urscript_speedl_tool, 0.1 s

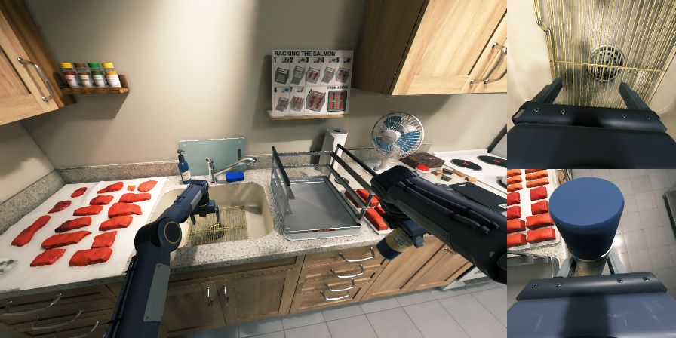R 448 417 314, 57 82 3, 5 0 -100, 53. L -247 698 603, 0 100 0, 99 0 14, 110. Base. Head -8 32. Camera 808, 0 53 85, 100 0 0

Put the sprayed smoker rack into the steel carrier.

speedl(in_tool([0.000, 0.000, 0.000, 0.00, 0.00, 0.00]), a=5) # right
rq_move(153) # right
speedl(in_tool([-0.003, 0.004, 0.169, 0.00, 0.00, 0.00]), a=5) # left
rq_move(0) # left
set_base([0.000, 0.000, 0.00])
set_head([0.00, 0.00])
